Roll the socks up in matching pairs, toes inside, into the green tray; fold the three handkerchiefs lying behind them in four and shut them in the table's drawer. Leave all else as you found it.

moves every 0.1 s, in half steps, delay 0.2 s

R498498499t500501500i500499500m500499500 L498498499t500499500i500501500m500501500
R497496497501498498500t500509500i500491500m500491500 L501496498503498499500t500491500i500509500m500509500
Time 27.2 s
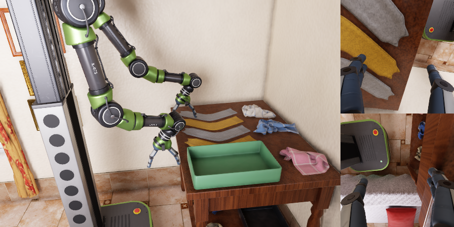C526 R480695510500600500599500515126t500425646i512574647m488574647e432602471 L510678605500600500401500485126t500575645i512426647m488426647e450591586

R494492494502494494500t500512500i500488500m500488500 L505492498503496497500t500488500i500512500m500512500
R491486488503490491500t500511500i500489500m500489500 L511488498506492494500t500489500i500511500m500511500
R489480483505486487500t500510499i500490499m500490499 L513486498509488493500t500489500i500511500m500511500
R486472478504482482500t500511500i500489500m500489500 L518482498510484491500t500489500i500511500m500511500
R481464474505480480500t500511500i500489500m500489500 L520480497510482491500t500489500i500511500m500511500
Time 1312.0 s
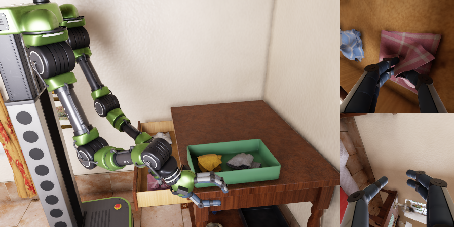C526 R528645400594532486533406507040t500471646i512528646m488528647e416639458 L474722514506586551512550414000t500505645i512496647m488497647e409631554

L498500502
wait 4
L500500502496500499500t500472481i500524486m500523486
L500500502492500501500t500483490i500514492m500513493
L502502502486502500500t500503498i500496498m500495498
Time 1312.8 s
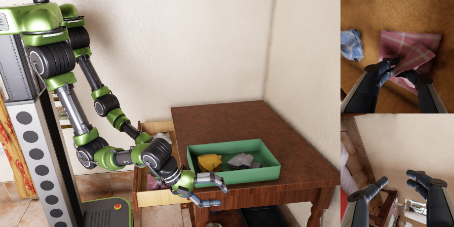C526 R528645400594532486533406507040t500471646i512528646m488528647e416639458 L474722514506586551512550414000t500505645i512496647m488497647e409631554

L500502500482502499500t500503500i500496499m500495500
L502504500480502499500t500513501i500487500m500486500
L500504500478502499500t500509502i500491501m500490501
L500504500476502498500t500511501i500489501m500489501
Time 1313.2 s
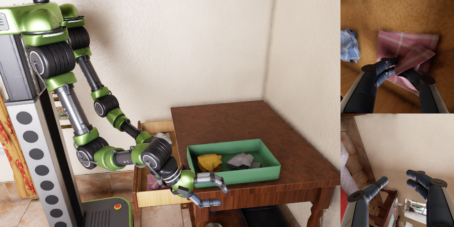C526 R528645400594532486533406507040t500471646i512528646m488528647e416639458 L474723513506589544511543411000t500508644i512493646m488493646e408632556

L500502500474502498500t500503500i500496500m500496500
L500502500474504498500t500506500i500494500m500494500
L500502500474504498500t500503500i500497500m500497500
L500500500474504498500t500506500i500494500m500494500
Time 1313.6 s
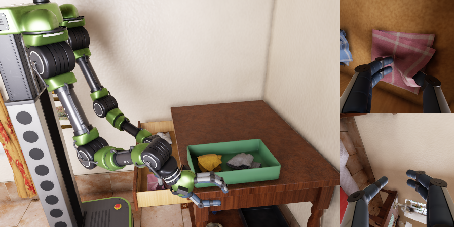C526 R528645400594532486533406507040t500471646i512528646m488528647e416639458 L475724513507594533510532406019t500519646i512483647m488483647e405635561

L500500500474502498500t500503500i500497500m500497500
L500496500474502498500t500506500i500494500m500494500
L498494498474502498500t500503500i500497500m500497500
L499492496476502496500t500506500i500494500m500494500
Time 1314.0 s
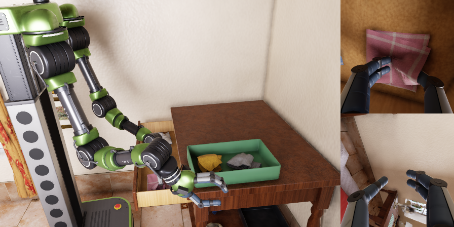C526 R528645400594532486533406507040t500471646i512528646m488528647e416639458 L475724512508598519509518402029t500524646i512478647m488477647e402637566

L499490496478502497500t500503500i500497500m500497500
L498486498480502497500t500504500i500496500m500496500
L498482498484502498500
L498476500486502500500
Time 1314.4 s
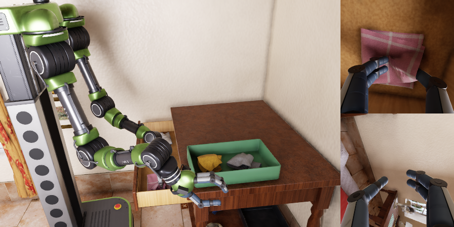C526 R528645400594532486533406507040t500471646i512528646m488528647e416639458 L475723511510599507508506400040t500529646i512472647m488472647e399639569

L498470502488502500500
L499462504488500500500
L497458506490500498500
L497450508492500499500
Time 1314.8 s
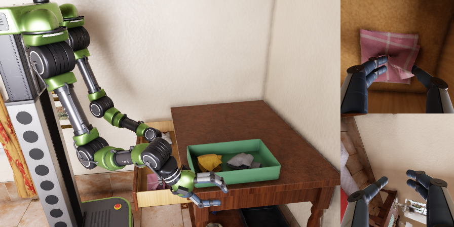C526 R528645400594532486533406507040t500471646i512528646m488528647e416639458 L475719511510599499507498400044t500531646i512470647m488470647e397640572

L497444510494502499500
L498438510494500499500
L496438512494500499500
L498440512
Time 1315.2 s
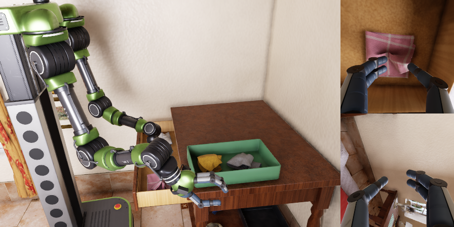C526 R528645400594532486533406507040t500471646i512528646m488528647e416639458 L475712512511599494507494400044t500531646i512470647m488470647e394641574

L498444512
L498452510
L497462508
L497474506
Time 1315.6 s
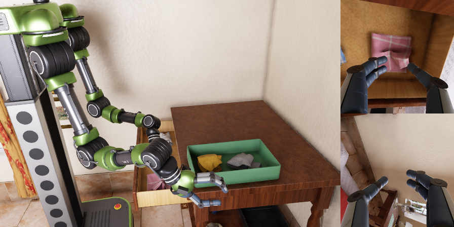C526 R528645400594532486533406507040t500471646i512528646m488528647e416639458 L475703513511599492507491401044t500531646i512470647m488470647e391642576

hold
hold
hold
hold
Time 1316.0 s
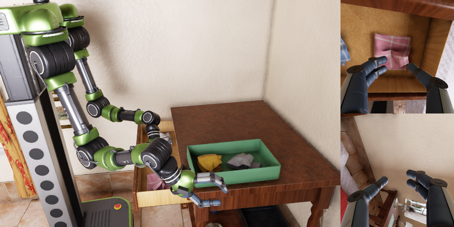C526 R528645400594532486533406507040t500471646i512528646m488528647e416639458 L474699514511599492507491401044t500531646i512470647m488470647e391642577

L498498510t500507500i500492500m500492500
L497498518t500515500i500484500m500484500
L495498532
L494498540
L492498551t500504499
L491498559
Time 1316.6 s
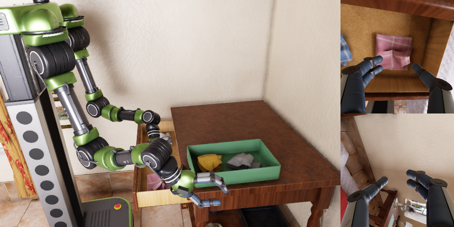C526 R528645400594532486533406507040t500471646i512528646m488528647e416639458 L474699516511599492507491401067t500543646i512458647m488458647e390642578

L492496566498502500500
L492496568
L491498569
L491498569
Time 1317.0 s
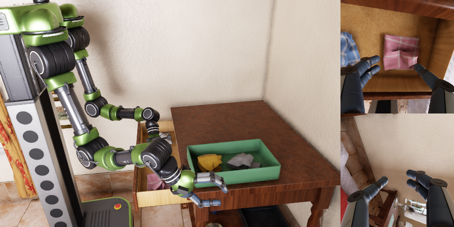C526 R528645400594532486533406507040t500471646i512528646m488528647e416639458 L473699524511599492507491401075t500547645i512455647m488455647e386643580

L489498571
L491496570
L489498571
L491498570
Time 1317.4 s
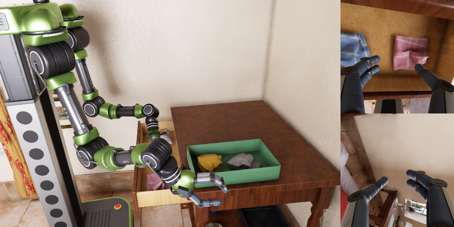C526 R528645400594532486533406507040t500471646i512528646m488528647e416639458 L472698535511599491506490401075t500547645i512455647m488455647e382644583

L491498571500500500500
L491498571
L491498571
L491496569
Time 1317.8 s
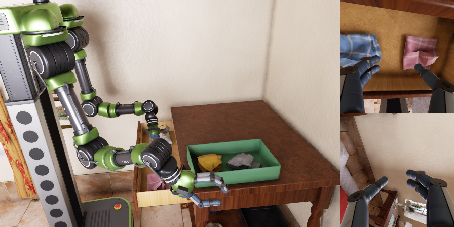C526 R528645400594532486533406507040t500471646i512528646m488528647e416639458 L471698546511599491506490401075t500547645i512455647m488455647e379644585

L491496569
L491496571500500500500
L489498571
L489498571
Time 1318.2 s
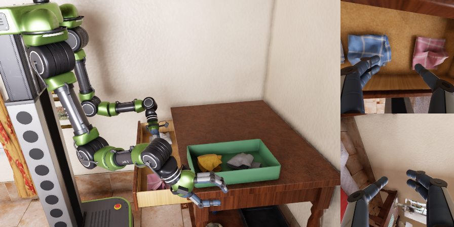C526 R528645400594532486533406507040t500471646i512528646m488528647e416639458 L470698556511599491506490401075t500547645i512455647m488455647e377644586

L491498569
L492498568500500500500
L493498562
L492498553
